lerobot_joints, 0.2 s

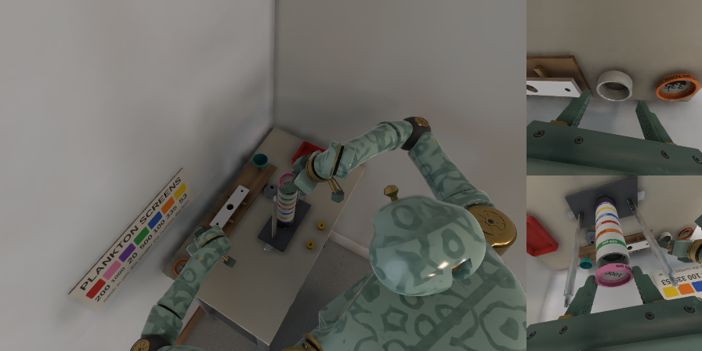R joints 94 29 -70 124 102 -116 103, 489 -48 262, 48 22 -85, -40 92 0, 57. L joints 75 47 -85 107 61 -83 98, 576 231 48, 53 5 -85, -11 99 0, 72. Torso joints 246. Base. Camera 116 291 1051, 46 -30 -83, -57 -82 -1
{"right_j1.pos": 93.7, "right_j2.pos": 29.0, "right_j3.pos": -70.1, "right_j4.pos": 123.8, "right_j5.pos": 101.6, "right_j6.pos": -115.9, "right_j7.pos": 103.2, "right_grip.pos": 52, "left_j1.pos": 75.0, "left_j2.pos": 47.4, "left_j3.pos": -85.2, "left_j4.pos": 106.6, "left_j5.pos": 60.8, "left_j6.pos": -82.7, "left_j7.pos": 98.3, "left_grip.pos": 66, "t1.pos": 245.8, "forward.pos": 0.0, "left.pos": 0.0, "turn_left.pos": 0.0}

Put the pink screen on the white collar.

{"right_j1.pos": 92.0, "right_j2.pos": 28.8, "right_j3.pos": -71.0, "right_j4.pos": 124.2, "right_j5.pos": 99.1, "right_j6.pos": -115.2, "right_j7.pos": 103.2, "right_grip.pos": 47, "left_j1.pos": 73.0, "left_j2.pos": 46.2, "left_j3.pos": -85.7, "left_j4.pos": 104.9, "left_j5.pos": 58.0, "left_j6.pos": -80.9, "left_j7.pos": 98.5, "left_grip.pos": 66, "t1.pos": 245.6, "forward.pos": -0.1, "left.pos": 0.1, "turn_left.pos": 0.0}
